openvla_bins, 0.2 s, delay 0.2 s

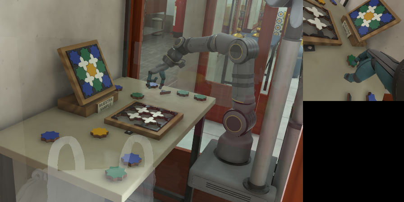R 16 -65 1439, -9 93 37, -99 -4 -13, 21, tips 13 16 104, 13 63 105, 5 36 62. Base. Camera 533, 8 -93 -37

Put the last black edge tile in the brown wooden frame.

140 128 151 131 103 119 69 128 128 128 128 128 128 128 128 128 128 128 128
